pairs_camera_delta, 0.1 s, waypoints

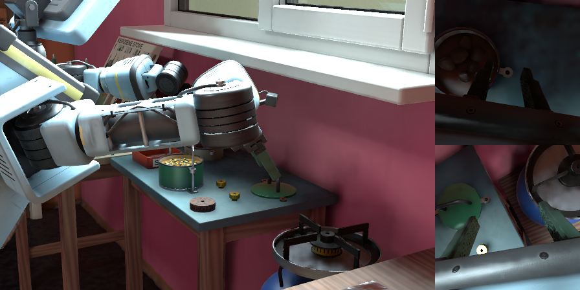R 110 48 1385, 51 79 35, 22 27 -94, 88. L -20 -16 1751, 48 78 40, 34 26 -90, 40. Base. Camera 1255, 1 -96 -26

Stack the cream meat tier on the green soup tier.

R: position x=+0 y=+0 z=+0 rotation rx=+0.1 ry=+0.0 rz=-0.1 | L: position x=+3 y=+0 z=+2 rotation rx=+0.1 ry=+0.1 rz=-0.2 | base forward=+0 left=-1 turn_left=+0.0
